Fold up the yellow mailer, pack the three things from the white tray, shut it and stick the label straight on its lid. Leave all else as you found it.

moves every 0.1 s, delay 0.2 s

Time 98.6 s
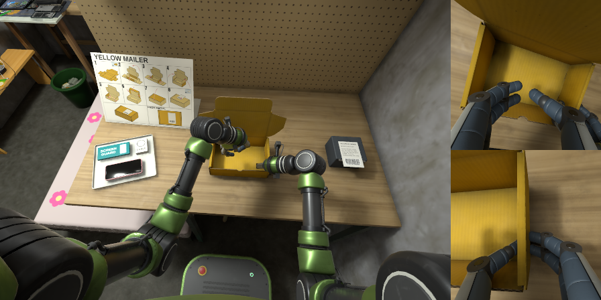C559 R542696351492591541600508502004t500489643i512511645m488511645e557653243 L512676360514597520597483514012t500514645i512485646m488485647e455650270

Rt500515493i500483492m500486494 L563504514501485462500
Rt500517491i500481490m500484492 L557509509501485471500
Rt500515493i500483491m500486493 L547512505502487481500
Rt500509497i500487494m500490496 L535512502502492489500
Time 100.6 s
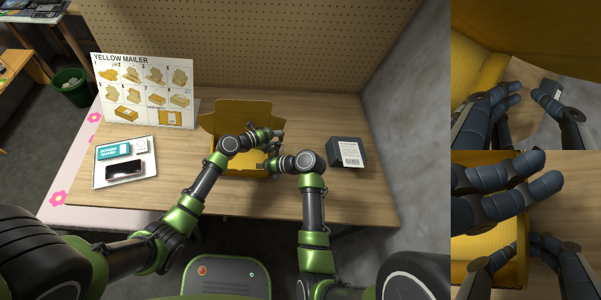C559 R542696351492591541600508502004t500489643i512511645m488510645e557653243 L550676367565570530563428529014t500516646i512485647m488485647e459650270

L491511505500497500500
L491512505
L494509502
L497506501
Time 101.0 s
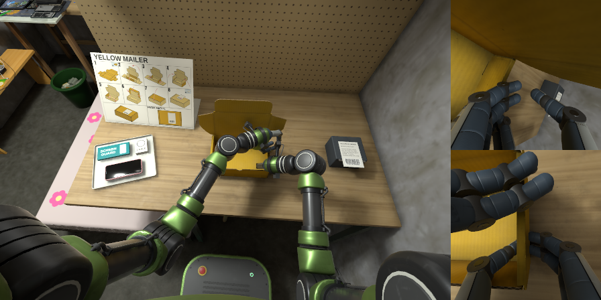C559 R542696351492591541600508502004t500489643i512511645m488510645e557653243 L548679369564570532562428531014t500516646i512485647m488485647e458650270

L498504500
L498505500m500498500
L499507499
L498510499m500495501
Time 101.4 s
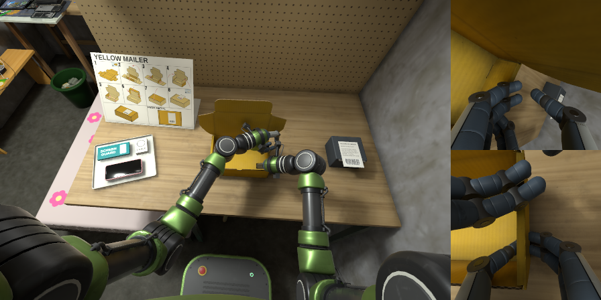C559 R542696351492591541600508502004t500489643i512511645m488510645e557653243 L547680369564570532562428531012t500516646i512486646m488489646e458650271

L497514499m500493501
L497516500i500496501m500491502
L497517500i500494502m500488503
L497517501i500491503m500484505
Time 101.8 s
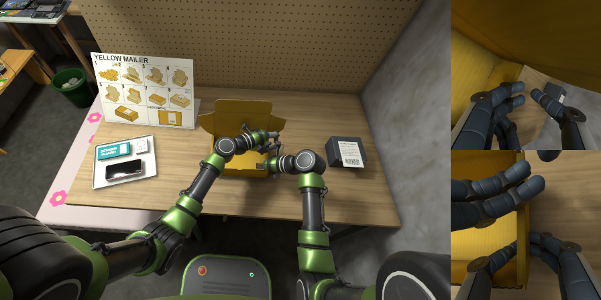C559 R543696352492591541600508502004t500489643i512511645m488510645e557653244 L546682370564570532562428531006t500516646i512491644m488495643e458650271

L498516500i500488505m500480507
Li500486505m500477507
L499515501i500483506m500473508
Li500481506m500470508
Li500479507m500468509
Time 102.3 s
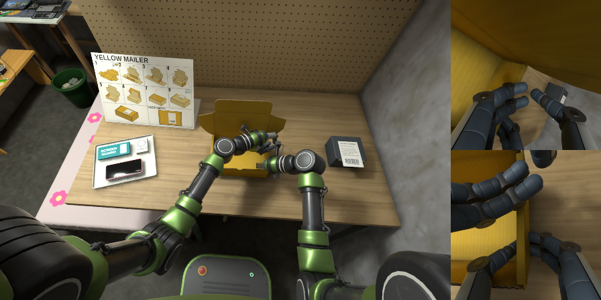C559 R543696352492591541600508502004t500489643i512510645m488509645e557653245 L546682370564570532562428532003t500516646i512494643m488498642e458650272

Li500477507m500465509
Li500476507m500463508
Li500475506m500462507
Li500474506m500461506
Rt500513495i500485493m500488495 L498515500i500473506m500460506
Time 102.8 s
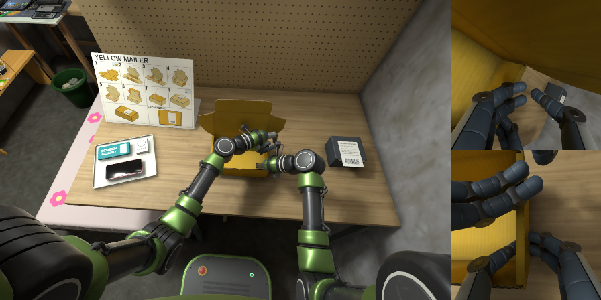C559 R543696352492591541600508502004t500489643i512510645m488509644e557653245 L546682370564570532562428532006t500516646i512492645m488494645e458650272

Rt500507498i500490496m500493497 L498511499i500473506m500460505
Rt500503500i500493498m500496499 L498506499i500473505m500459504
Rt500502500i500495499m500498500 L498503498i500474505m500460503
Rt500501500i500498499m500500501 L497499497i500476504
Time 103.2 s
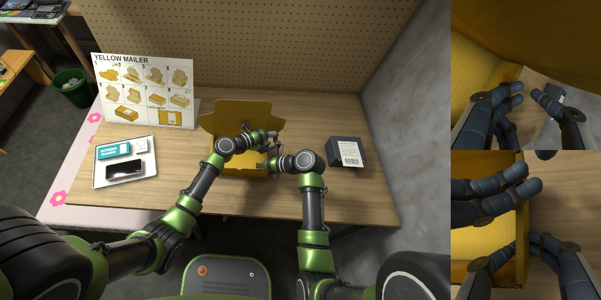C559 R542696352492591541600508502005t500488644i512510645m488509645e557653245 L546681370564570532562428532012t500516646i512487646m488488647e458650272

Rt500501500i500499500m500501500 L497495496m500468501
Rt500501500i500501500m500502500 L497494496i500483502m500473501
Rt500500499 L498497497i500489502m500479501
Rt500499500i500502501m500502501 Li500495501m500485501
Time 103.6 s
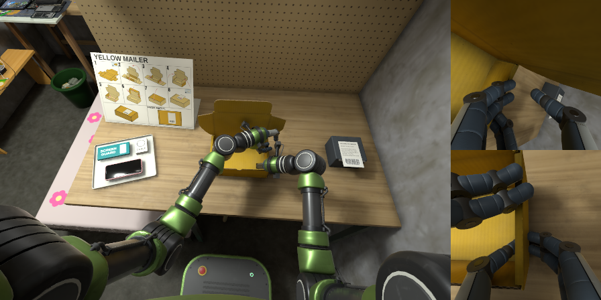C559 R542696351492591540600508502007t500486645i512510645m488511645e557653243 L546678370564570532562428531028t500516646i512472650m488470649e458650270

Rt500501500 Li500500501m500491501
Rt500501500 Li500504500m500495501
Li500507499m500499501
Li500509498m500502500
Li500511497m500504500
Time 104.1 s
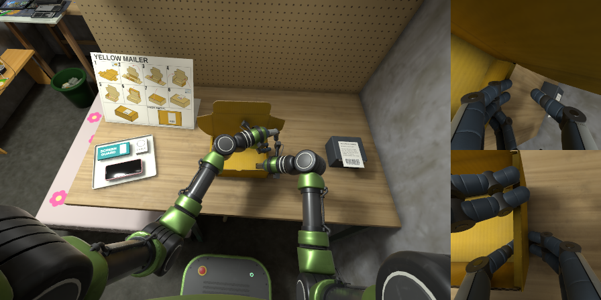C559 R542696351492591541600508502011t500485645i512512646m488513646e557653243 L546677369564570532562428531029t500516646i512471650m488469649e457650270

Li500509497m500506499
Li500507498m500507499
R499499498 Lm500510498
R499499497 Lm500509498
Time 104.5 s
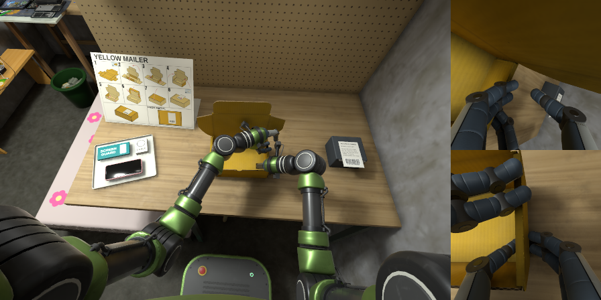C559 R542696351492591541600508502010t500485645i512512646m488513646e557653243 L545678369564570532562428531022t500516646i512481648m488473649e457650270

Lm500507498
hold
hold
L488491493498504500500t500503500i500497500m500497500
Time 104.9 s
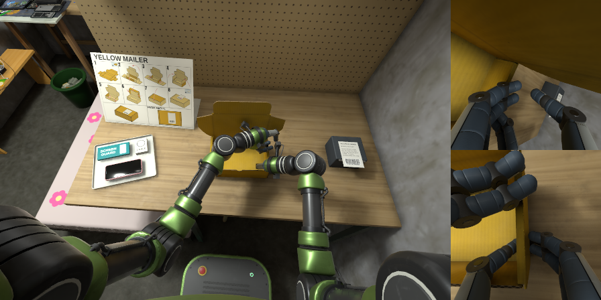C559 R542696351492591541600508502010t500485645i512512646m488513646e557653242 L546678369564570532562428531015t500516646i512485647m488483647e457650270

R500497499t500498500i500502500m500502500 L474484487497509501500t500512500i500488500m500489500
R500484499t500494500i500507500m500507500 L457480482501517507500t500520500i500480500m500481500
R500467498t500491500i500510500m500510500 L447482481507524514500t500524500i500476500m500476500
R503449496 L444486483514529521500i500482500
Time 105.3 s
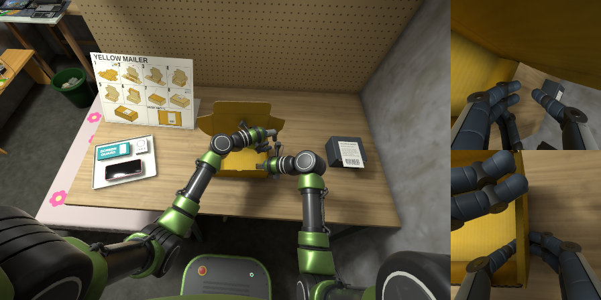C559 R542696351492591541600508502011t500485645i512513646m488513646e556653242 L542675367565570528564429530021t500520646i512482647m488481647e456650269

R507437493 L448490485520532524500
R515433487500501500500 L455494487524532525500
R524436480500502500500 L461496489527531525500
R538451471500506500500 L466498490528530525500
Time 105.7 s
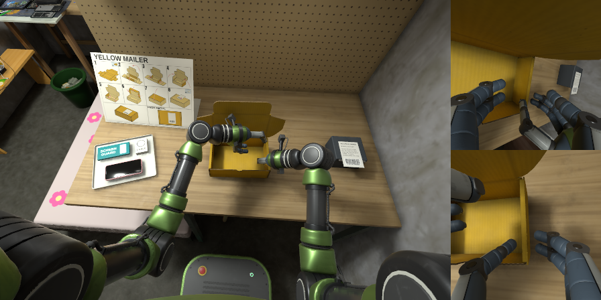C559 R544678349492591541600508502029t500476645i512522646m488522646e557653245 L523670360555581520583445492067t500543646i512459647m488459647e453651269

R551467464501511499500 L470499491529530525500
R559481461501516498500 L472500492530530525500
R563488460501519498500 L474501493531529525500
R564492461501521497500 L475502494530529525500
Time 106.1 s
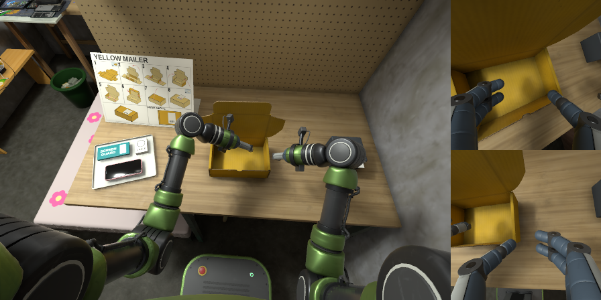C559 R555662341494591542600508496029t500476645i512522646m488523646e557653242 L512670358541586531585476453068t500543646i512458647m488458647e452651269

R564494461501522497500 L477502495529529525500
R565495461501522497500 L478502496528530525500
R565495461501523497500 L478502496527531525500
R565496462500523496500 L478502496526532525500
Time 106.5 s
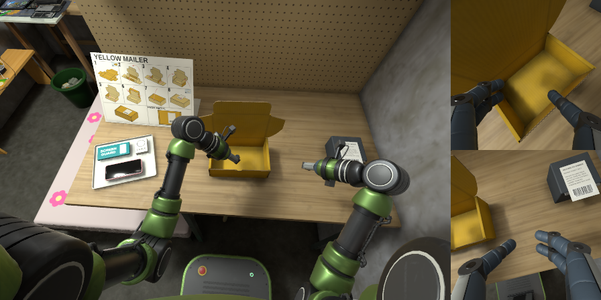C559 R577659328506590544596506473029t500476645i512522646m488523646e552653235 L502670357530581550564522426069t500543646i512458647m488458647e451652265

R565497462500524496500 L479501496524532526500
R566498462500524496500 L479501496522533527500
R566498462500524496500 L480501496519534528500
R566498462500524496500 L480501496516534529500
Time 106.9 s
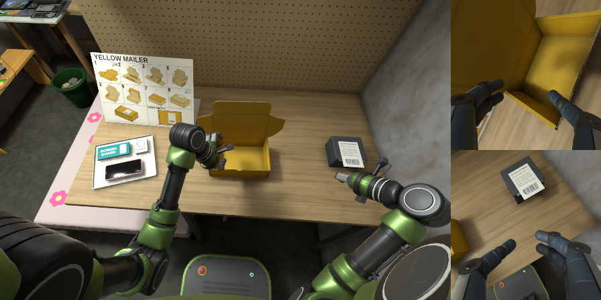C559 R600657316520589541586504449029t500476645i512522646m488523646e548652235 L495671356529572564522560423069t500543646i512458647m488458647e449653259

R564498464500523496500 L480501496514535530500
R555498469499520497500 L480501496511535530500
R543499475499516497500 L480500496508536531500
R527499484499510498500 L480501496504536531500
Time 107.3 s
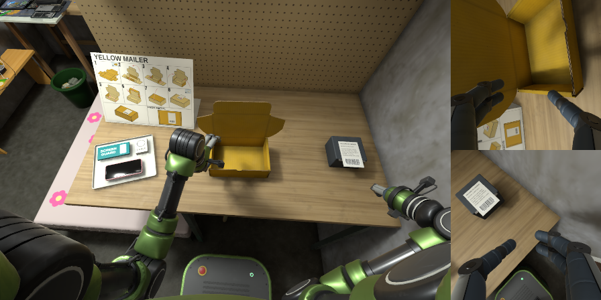C559 R626656302535588533566502425029t500476645i512522646m488523646e552653240 L487671355532568565462573443069t500543646i512458647m488458647e448653254

L479500496501536532500
L478500497498536532500
L478500497496536531500
L477500496494536530500
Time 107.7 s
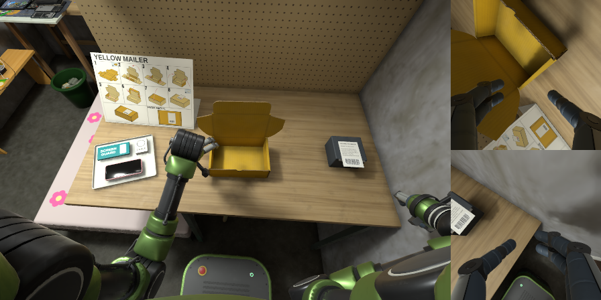C559 R635656297540587528557500418029t500476645i512522646m488523646e554653241 L480672354532578554419552472069t500543646i512458647m488458647e448653255

L477500496492536529500
L476500497490537528500
L476500498489538527500
L475501499488540524500
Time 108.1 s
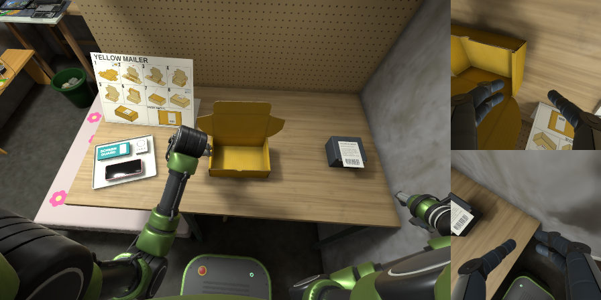C559 R635656297540587528557500418029t500476645i512522646m488523646e554653241 L472672353522591536402519510069t500543646i512458647m488458647e449653257

L473502499487541522500
L469503498487541518500
L466504497488542515500
L462505496490543510500
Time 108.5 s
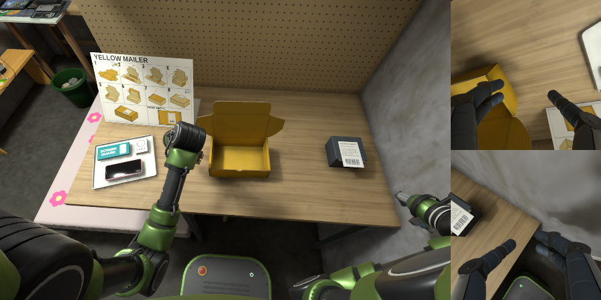C559 R635656297540587528557500418029t500476645i512522646m488523646e554653241 L463673352506599514416498554069t500543646i512458647m488458647e449652259

L461505496492542505500
L465504497496535501500
L473503497498526500500
L483502498500516500500
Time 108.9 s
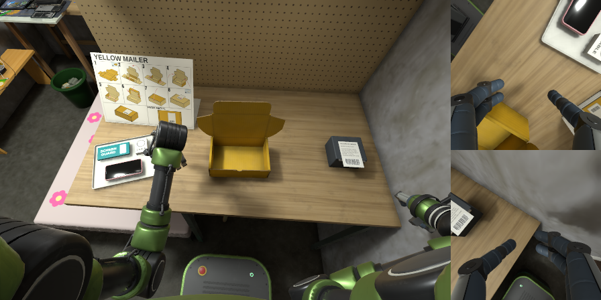C559 R635656297540587528557500418029t500476645i512522646m488523646e554653241 L450675351499600500453499588069t500543646i512458647m488458647e447653256

hold
hold
hold
hold
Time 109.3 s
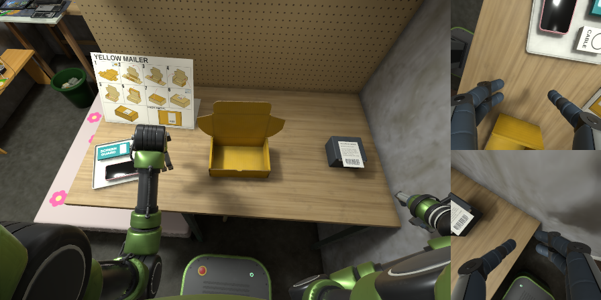C559 R635656297540587528557500418029t500476645i512522646m488523646e554653241 L445676350500600500470500595069t500543646i512458647m488458647e447653254

B500501500
B501510499
B504524497
L496500499500500499500 B506536495
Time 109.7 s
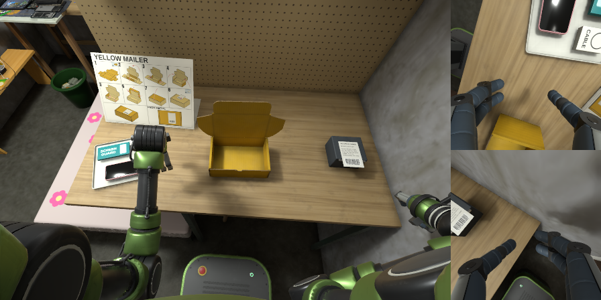C559 R634657297540587528557500418029t500476645i512522646m488523646e552653241 L444675350499600500470500595069t500543646i512458647m488458647e445653254

B506538495
B505531496
L502499499 B503515498
hold
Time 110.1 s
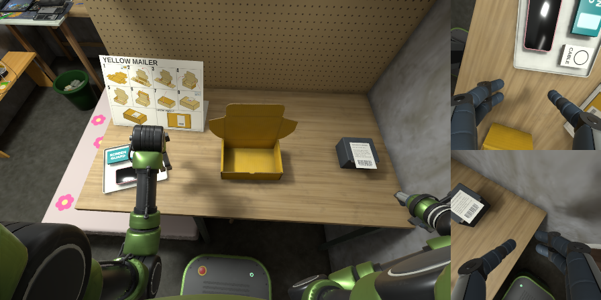C559 R635655297541587528557499418029t500476645i512522646m488523646e557653240 L445676350500600500470500595069t500543646i512458647m488458647e450653253

B500499500
B500501499
B500502499
B500504500
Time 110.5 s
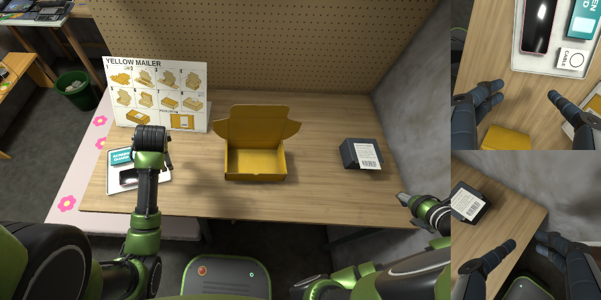C559 R634657297540587528557500418029t500476645i512522646m488523646e552653242 L444675350499600500470500595069t500543646i512458647m488458647e444653254

B501506500
B501507499
B501507499
B501507499
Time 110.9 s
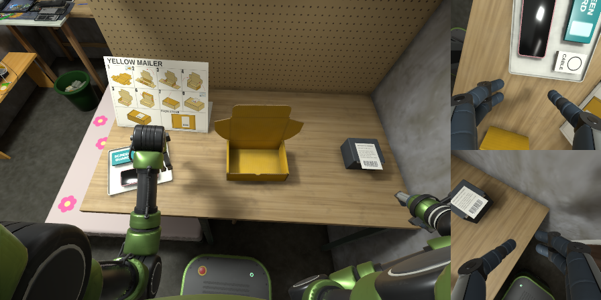C559 R635656297541587528557500418029t500476645i512522646m488523646e555653241 L445676350500600500470500595069t500543646i512458647m488458647e448653254

B501507499
B501508499
B502509499
B502509499
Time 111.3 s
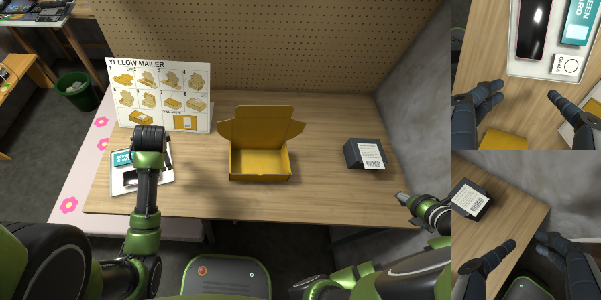C559 R635656297540587528557500418029t500476645i512522646m488523646e554653241 L445675350500600500470500595069t500543646i512458647m488458647e446653254

B501509499
B501510499
B502511498
B502511498
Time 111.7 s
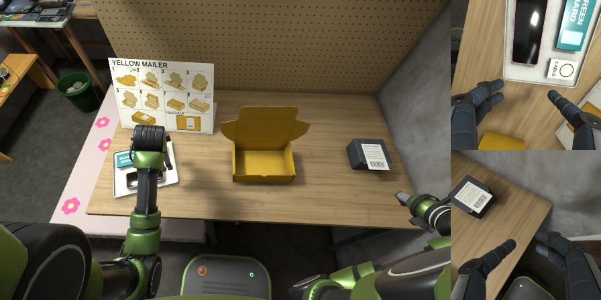C559 R635656297540587528557500418029t500476645i512522646m488523646e554653241 L445676350500600500470500595069t500543646i512458647m488458647e447653254

B502510499
B501510499
B501510499
B502510499
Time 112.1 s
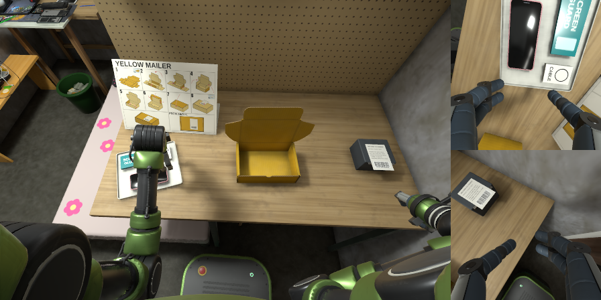C559 R635656297540587528557500418029t500476645i512522646m488523646e554653241 L445676350500600500470500595069t500543646i512458647m488458647e447653254

B502510498
B501510498
B501509499
B502509499
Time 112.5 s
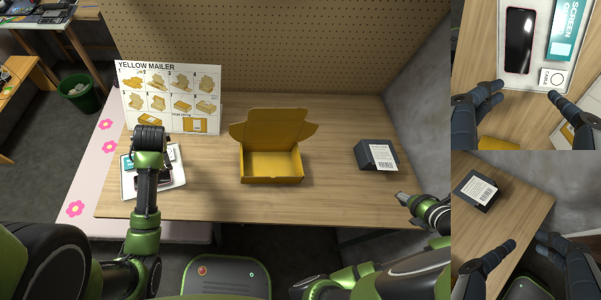C559 R635656297540587528557500418029t500476645i512522646m488523646e554653241 L445676350500600500470500595069t500543646i512458647m488458647e447653254

B502509499
B501508499
B501507499
B501506499
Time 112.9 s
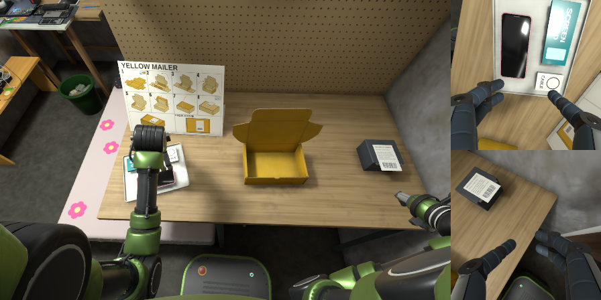C559 R635656297540587528557500418029t500476645i512522646m488523646e554653241 L445676350500600500470500595069t500543646i512458647m488458647e447653254

B501505499
B501504500
B500504500
B500503499
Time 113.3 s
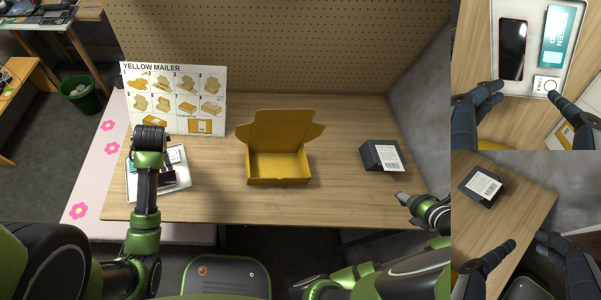C559 R635656297540587528557500418029t500476645i512522646m488523646e554653241 L445676350500600500470500595069t500543646i512458647m488458647e447653254

B500502499
hold
hold
hold
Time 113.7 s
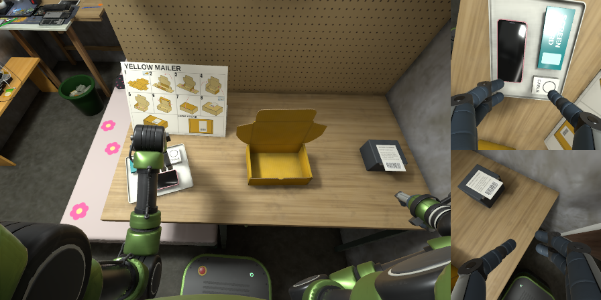C559 R635656297540587528557500418029t500476645i512522646m488523646e554653241 L445676350500600500470500595069t500543646i512458647m488458647e447653254

hold
hold
hold
hold
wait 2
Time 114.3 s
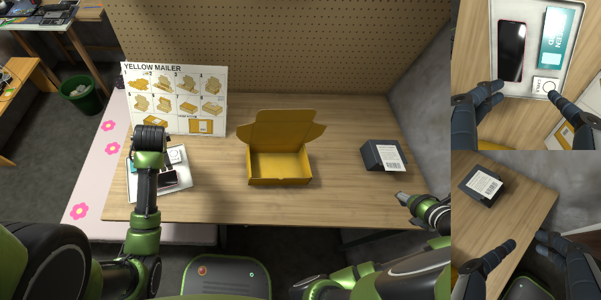C559 R635656297540587528557500418029t500476645i512522646m488523646e554653241 L445676350500600500470500595069t500543646i512458647m488458647e447653254

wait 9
B499502499
B493512493
B484525486
B478536480
B476540478
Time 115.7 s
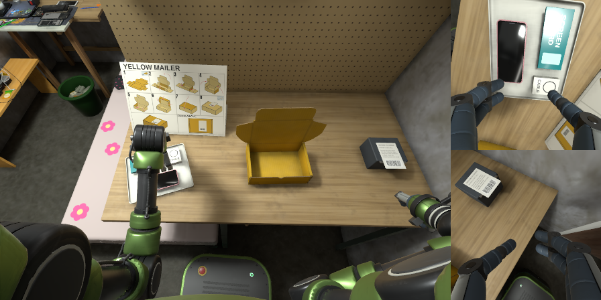C559 R633657296540588527557500418029t500476645i512522646m488523646e551653239 L443676349499600500470500595069t500543646i512458647m488458647e444653252

B477538479
B483528484
B492513492
hold
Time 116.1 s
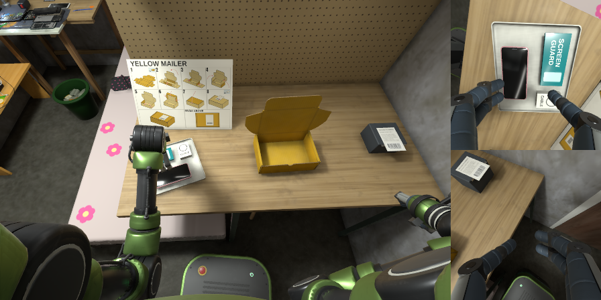C559 R636655297541587528557500418029t500476645i512522646m488523646e557653244 L446675351500600500470500595069t500543646i512458647m488458647e450653256

hold
hold
hold
hold
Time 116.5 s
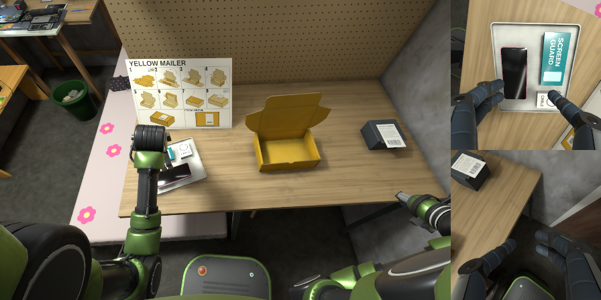C559 R635657297540587528557500418029t500476645i512522646m488523646e553653240 L445676350500600500470500595069t500543646i512458647m488458647e445653253

hold
hold
hold
hold
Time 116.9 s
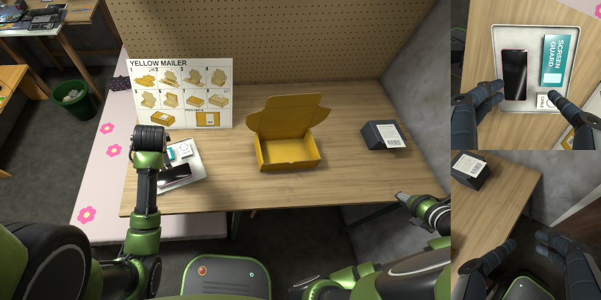C559 R635656297541587528557500418029t500476645i512522646m488523646e555653241 L445676350500600500470500595069t500543646i512458647m488458647e447653254

hold
hold
L487496509500498500500
L476493520500497500500
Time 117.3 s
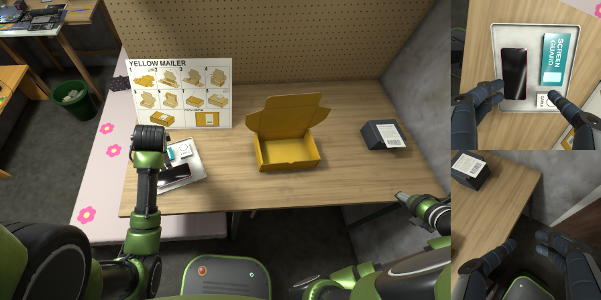C559 R635656297540587528557500418029t500476645i512522646m488523646e554653241 L445676350500600500470500595069t500543646i512458647m488458647e446653254

L467492528500496500500
L466495529500496500500
L471501523500496500500
L480506516
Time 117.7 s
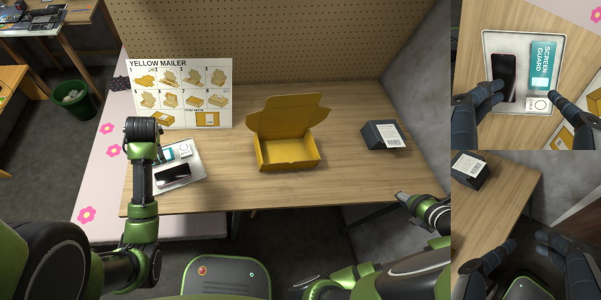C559 R635656297540587528557500418029t500476645i512522646m488523646e554653241 L437674357500600500467500594069t500543646i512458647m488458647e446652260

L489506508
hold
hold
hold
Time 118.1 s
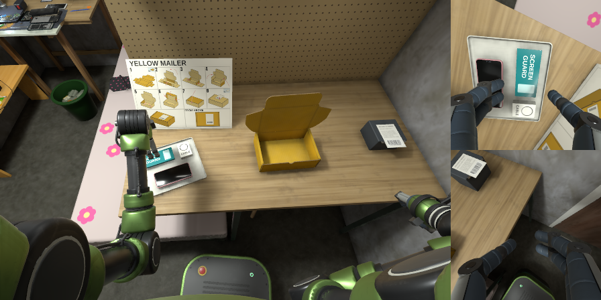C559 R635656297540587528557500418029t500476645i512522646m488523646e554653241 L431675363500600499464501593069t500543646i512458647m488458647e445651267

L498523500501499500500
L497544500
L497554499500499500500
L498548498
